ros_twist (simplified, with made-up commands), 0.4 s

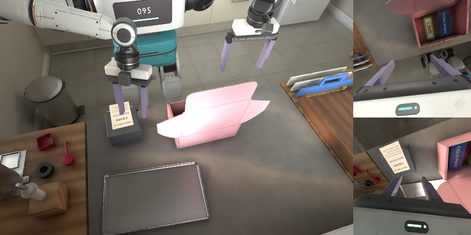R 443 -103 910, 30 -10 -95, 41 91 3, 69. L 371 307 972, 0 0 -100, -11 -99 0, 126. Base. Camera 867 -68 1473, -54 15 -83, 24 97 2

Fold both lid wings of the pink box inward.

right_twist: {linear: {x: 0.073, y: 0.093, z: 0.130}, angular: {x: 0.35, y: 0.20, z: -1.04}}
right_gripper: {position: 0.026}
left_twist: {linear: {x: 0.129, y: -0.012, z: 0.039}, angular: {x: 0.01, y: -0.01, z: -1.15}}
left_gripper: {position: 0.051}
cmd_vel: {linear: {x: 0.000, y: 0.000}, angular: {z: 0.000}}
